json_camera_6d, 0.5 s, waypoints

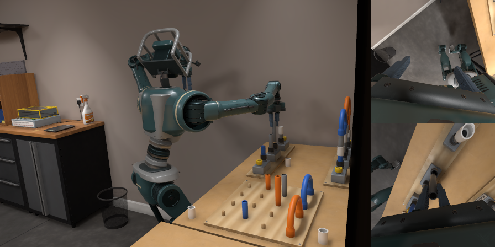R 489 5 1712, 7 98 20, 97 -11 21, 20. L 9 -217 1856, 8 98 20, 24 18 -95, 110. Base. Camera 585, -8 -98 -21
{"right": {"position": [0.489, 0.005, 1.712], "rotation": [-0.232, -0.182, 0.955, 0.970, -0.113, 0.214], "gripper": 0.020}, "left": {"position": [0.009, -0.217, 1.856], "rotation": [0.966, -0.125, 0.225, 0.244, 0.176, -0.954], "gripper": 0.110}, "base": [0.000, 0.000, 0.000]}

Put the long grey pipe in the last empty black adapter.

{"right": {"position": [0.492, 0.018, 1.726], "rotation": [-0.231, -0.177, 0.957, 0.970, -0.118, 0.212], "gripper": 0.000}, "left": {"position": [0.009, -0.217, 1.856], "rotation": [0.966, -0.125, 0.225, 0.244, 0.176, -0.954], "gripper": 0.110}, "base": [0.000, 0.000, 0.000]}
